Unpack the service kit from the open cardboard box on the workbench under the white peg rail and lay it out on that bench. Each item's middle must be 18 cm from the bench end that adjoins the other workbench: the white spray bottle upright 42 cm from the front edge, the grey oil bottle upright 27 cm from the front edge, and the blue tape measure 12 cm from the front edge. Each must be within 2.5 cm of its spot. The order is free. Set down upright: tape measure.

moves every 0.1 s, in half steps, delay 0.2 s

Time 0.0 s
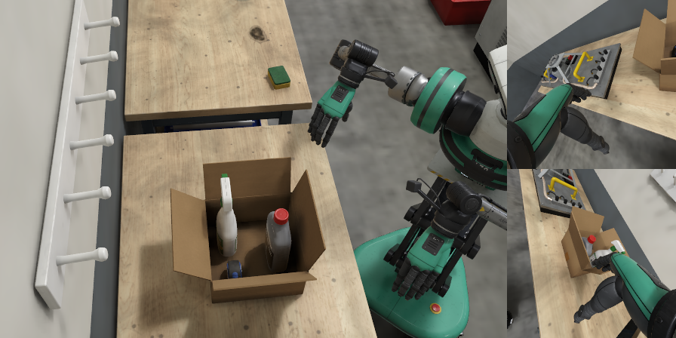C553 R564768487500600499439499421096t515488623i521606624m504606625r487607622l472604602e584775571 L599776385500600499561501579096t515512623i521394624m504394625r487393622l472396602e692764396

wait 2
Ri501500500r500489501l500498501
Ri502500500m501500500r500458494l502476507
Rm502500500r502436467l506446496
Rm502500500r503447447l507438468
Ri501500500r502475452l504460454
Rl502487464
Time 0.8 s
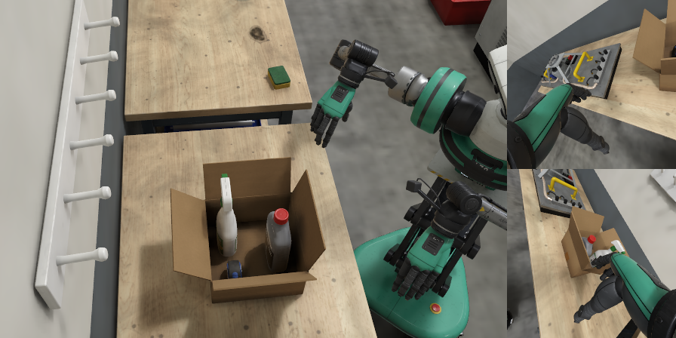C553 R564768487500600499439499421096t515488623i523605624m505606625r488552605l476565606e584775571 L599776385500600499561501579096t515512623i521394624m504394625r487393622l472396602e692764396

hold
Rr500500498
Rl501500498
hold
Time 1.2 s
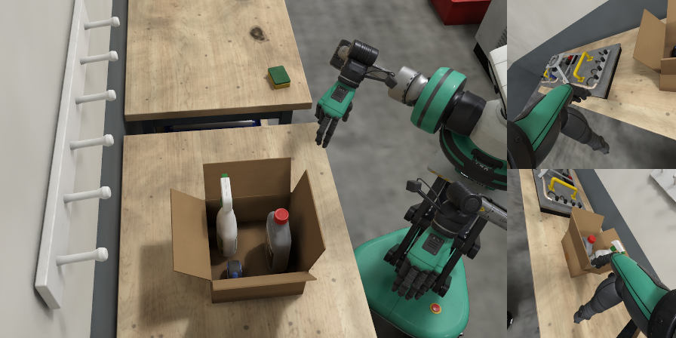C553 R564768487500600499439499421096t515488623i524605624m506606625r490540567l479539563e584775571 L599776385500600499561501579096t515512623i521394624m504394625r487393622l472396602e692764396

R496500499498502498500l500500498
R494500499497504497500l500500498
R489500498497506497500
R487498499495506497500l500500498e497506495 Le500498500
R485498497495506495500e497510495
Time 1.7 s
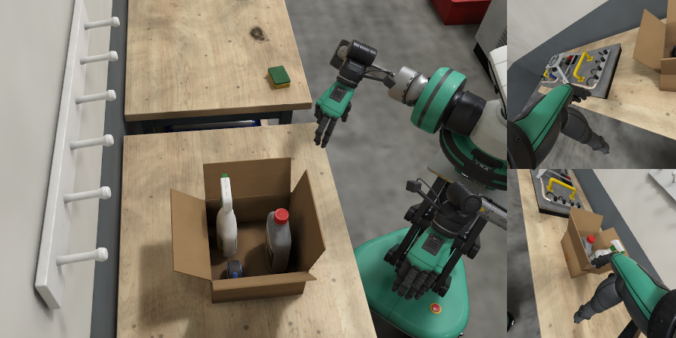C553 R563768486501600498437499422096t515488623i524605624m506606625r490540567l479539561e584775571 L599776385500600499561501579096t515512623i521394624m504394625r487393622l472396602e692764396

R483498496492508494500e496510493
R478500495492510494500e496508493
R478502495492512492500e497510495
R476502493492512492500e493512489
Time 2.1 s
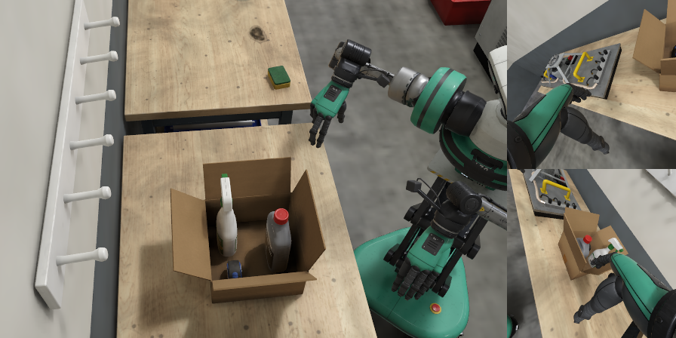C553 R559768485505600493433498426096t515488623i524605624m506606625r490540566l478539559e583777570 L599776385500600499561501579096t515512623i521394624m504394625r487393622l472396602e692763396

R473500490490512492500e493510489
R471502488490512490500e493512489
R471502488490514490500e493510487
R470504486491514490500e490512484
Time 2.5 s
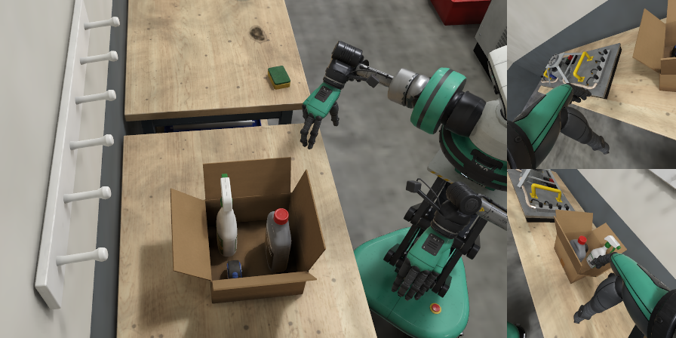C553 R554768483511598486427498432096t515488623i524605624m506606625r490540566l478539559e582779568 L599776385500600499561501579096t515512623i521394624m504394625r487393622l472396602e692764396

R470502484491514490500e490506484
R469502480490514490500e490508482
R468502478490514490500e490508482
R470504476491514490500e486506474
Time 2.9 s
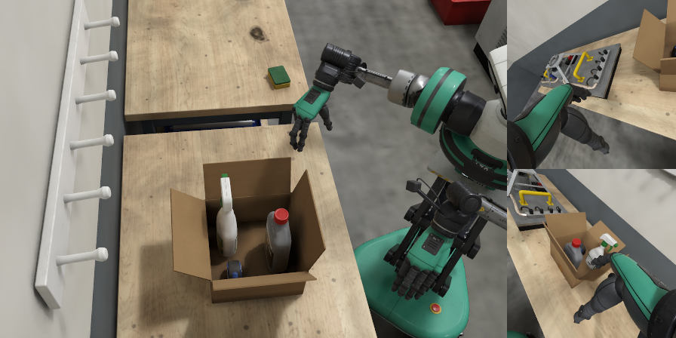C553 R548769480517596479420500439096t515488623i524605624m506606625r490540566l478539559e580780564 L599776385500600499561501579096t515512623i521394624m504394625r487393622l472396602e692764396

R470504474494514491500e486504474
R471504470494512491500e486502473
R472506467494510493500e486500473
R472504467496512493500e486498473
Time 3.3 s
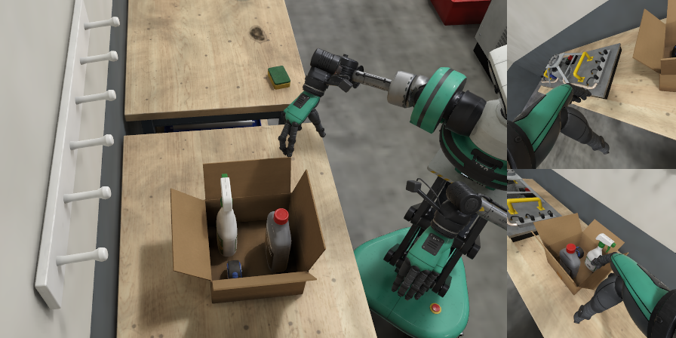C553 R542770475521594472415503447096t515488623i524605624m506606625r490540566l478539559e577781560 L599776385500600499561501579096t515512623i521394624m504394625r487393622l472396602e692763396

R474504467497512495500e485492471
R474500467497512497500e488490476
R474498467498512498500e488486476
R475496471500512500500e488480474
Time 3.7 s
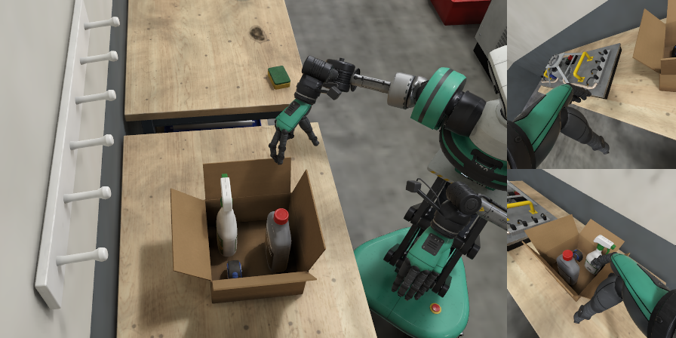C553 R536771468523592468412506453096t515488623i524605624m506606625r490540566l478539559e574780554 L599776385500600499561501579096t515512623i521394624m504394625r487393622l472396602e692764396

R475494473500512500500e491482479
R476492475500512502500e491476479
R475492479500512502500e492474481
R476490483501512504500e495478487
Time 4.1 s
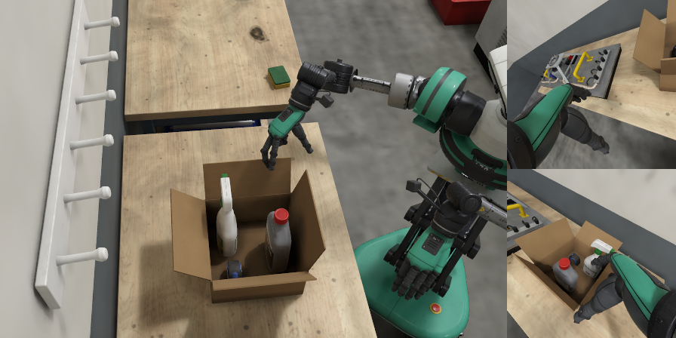C553 R531770462521592467408507461096t515488623i524605624m506606625r490540566l478539559e572776549 L599776385500600499561501579096t515512623i521394624m504394625r487393622l472396602e692763396

R476486485501514504500e495474485
R477486489501514506500e495474485
R476486493503512505500e498478490
R476486495503512505500e499478494
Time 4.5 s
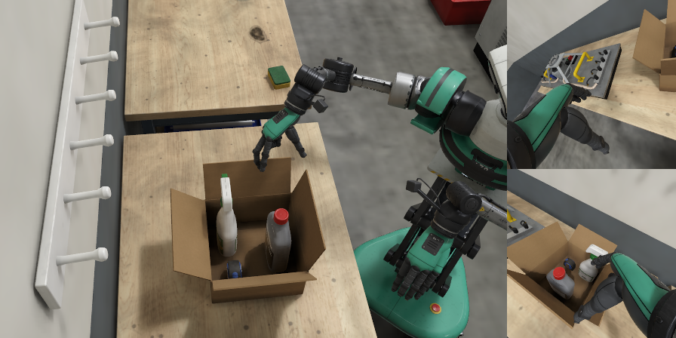C553 R526767459516593466405505469096t515488623i524605624m506606625r490540566l478539559e571771546 L599777385500600499561501579096t515512623i521394624m504394625r487393622l472396602e692764396

R479484497501512504500e499474494
R482488500501510504500e499484496
R482484502501510506500e499484496
R484488504501508506500e502484498 Le500500500
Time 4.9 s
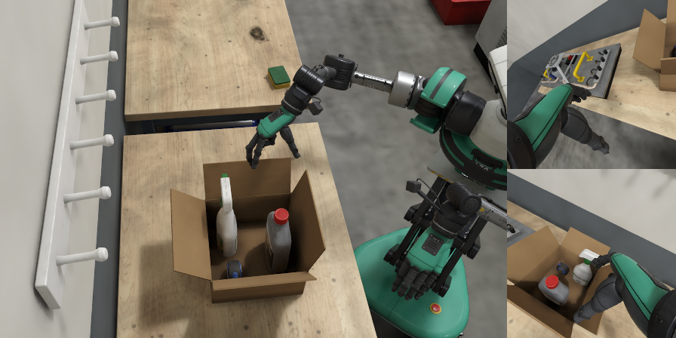C553 R521765458511594467403503477096t515488623i524605624m506606625r490540566l478539559e571767544 L599777385500600499561501579096t515512623i521394624m504394625r487393622l472396602e692764396

R486490503501508504500e502486498
R489492505500506502500e502490500
R492492502500504502500e502490500
R496496501500502502500
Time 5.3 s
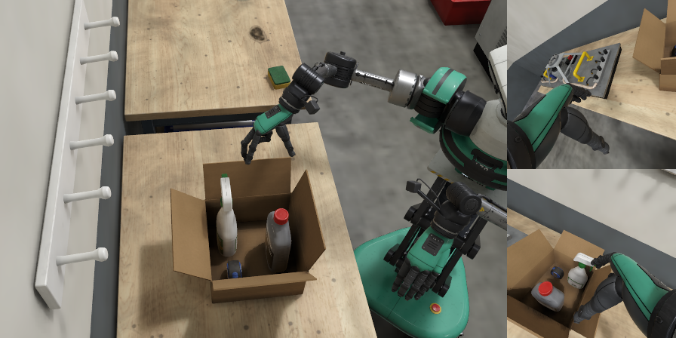C553 R518763459506594467402500482096t515488623i524605624m506606625r490540566l478539559e571764544 L599776385500600499561501579096t515512623i521394624m504394625r487393622l472396602e692764396

hold
hold
hold
R495498497t500501500i500497501m500499500
R488498492t500506501i500490501m500493500
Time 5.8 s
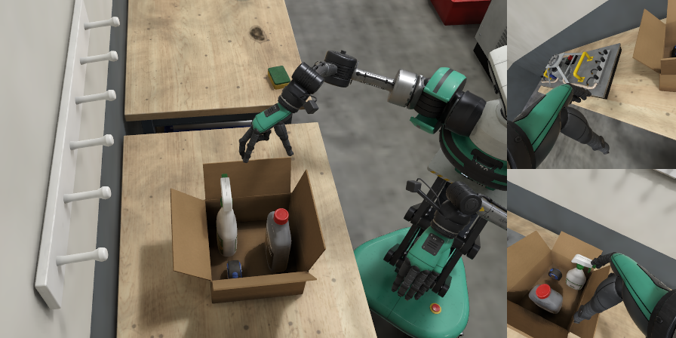C553 R517762459505594467401500483096t515488623i524605624m506606625r490540566l478539559e571763544 L599776385500600499561501579096t515512623i521394624m504394625r487393622l472396602e692764396

R474500485t500512501i500485501m500488500
R462502478500502500500t500514501i500488500m500488500
R448504469t500513500i500490500m500488500
R436504461t500512500i500490500m500488500
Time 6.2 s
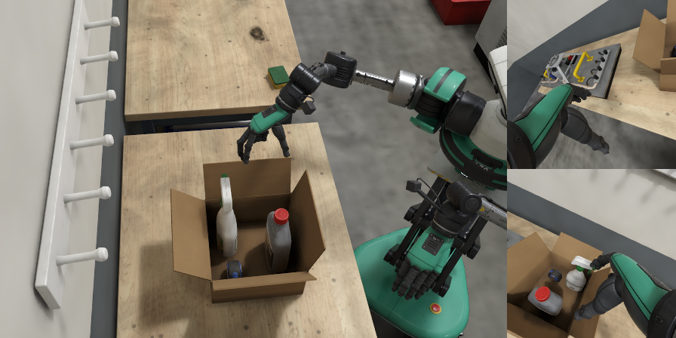C553 R514762457506594467401500483084t515496624i524593626m506598625r490540566l478539559e570763540 L599776385500600499561501579096t515512623i521394624m504394625r487393622l472396602e692764396

R431510458498502500500t500506500i500495500m500489500
R433518460t500506500i500496500m500495500
R443530466t500501500i500499500m501500500
R455536473t500507500i500496500m500499500r500501499
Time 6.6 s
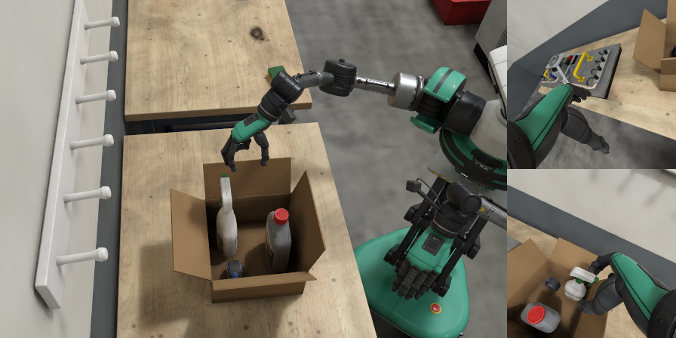C553 R501764450506594467401501484060t515509624i524583626m506584625r490540566l478539559e569761526 L599776385500600499561501579096t515512623i521394624m504394625r487393622l472396602e692764396

R470538484t500501500i500499500m500498500
R482536492t500504500i500498500
R491528498t500499500i500501500
R498520500
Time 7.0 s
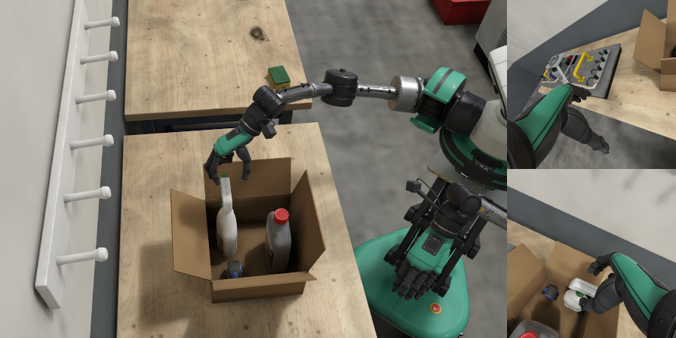C553 R493771445506594466401500484054t515513624i524581626m506582625r490541566l478539559e569762520 L599777384500600499561501579096t515512623i521394624m504394625r487393622l472396602e692764396

R502508500500502500500
hold
hold
hold
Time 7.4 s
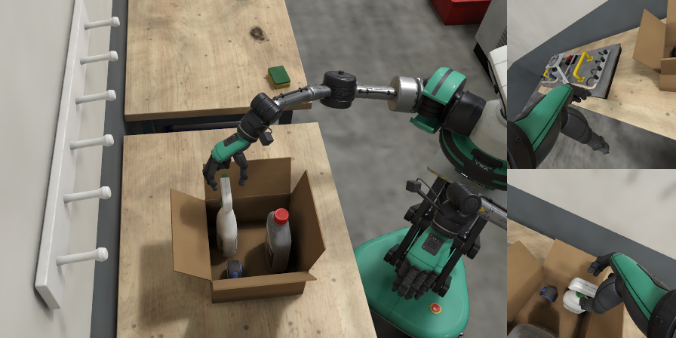C553 R492775444505594466401500485054t515513624i524581626m506582625r490541566l478539559e569763521 L599776385500600499561501579096t515512623i521394624m504394625r487393622l472396602e692764396

hold
R498506498t500505500i500495500m500495500
R495516497500502500500
R495528495500504500500i500495500m500495500
R495536495t500504500i500494500m500495500
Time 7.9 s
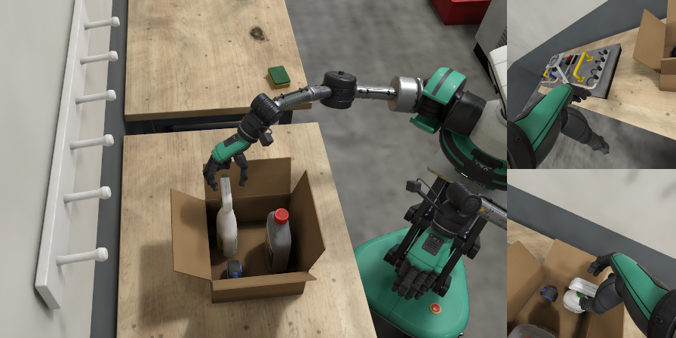C553 R492775444505594466401500485050t515514624i524579626m506579625r490541566l478539559e569764520 L599776385500600499561501579096t515512623i521394624m504394625r487393622l472396602e692764396

R497536497t500504500i500495500m500495500e498508511
R500530498500502500500t500504500i500494500m500495500
R502518498t500504500i500494500m500495500
R500514500t500504500i500494500m500495500
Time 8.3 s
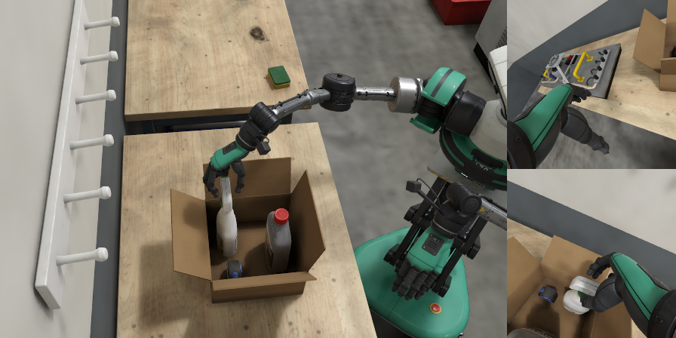C553 R491782443505594466401500487039t515519624i524573626m506573625r490541566l478539559e568765522 L599776385500600499561501579096t515512623i521394624m504394625r487393622l472396602e692764396

Rt500504500i500494500m500495500
Rt500504500i500494500m500495500
Rt500505500i500494500m500495500
Rt500505500i500498500m500495500
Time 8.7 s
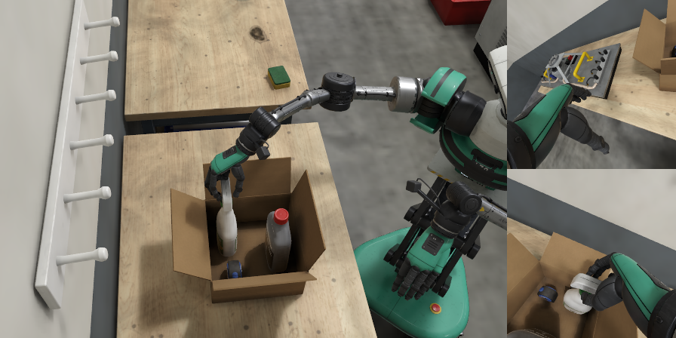C553 R491785443504594466401500488028t515524624i524566626m506567625r490541566l478539559e568766522 L599776385500600499561501579096t515512623i521394624m504394625r487393622l472396602e692764396

Rt500505500m500495500
Rt500501499i500497499m500499499
R502500500t500512496i499491497m500495497r500500499l501501499
Rt502522493i498486496m500490495r500500497l501501497
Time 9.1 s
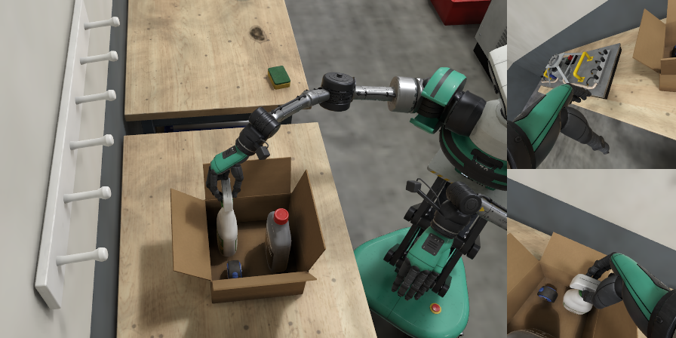C553 R491785443504594466401500488022t515527625i524563626m506563626r490541566l478539559e568766522 L599776385500600499561501579096t515512623i521394624m504394625r487393622l472396602e692764396

Rt503530489i497483494m499486494
Rr500500497
Rt503529489r500500497l501500498
Rl501500498
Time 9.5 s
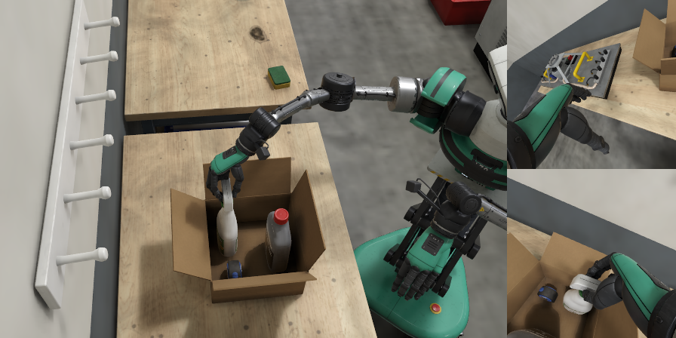C553 R491785443504594466401500488018t515528624i524561626m506562625r490541563l479540556e568766522 L599776385500600499561501579096t515512623i521394624m504394625r487393622l472396602e692764396

Rr500500497l500500498
Rl500500498
Rr500501497l500500498
R500498502
Rr500501498l500501498
hold
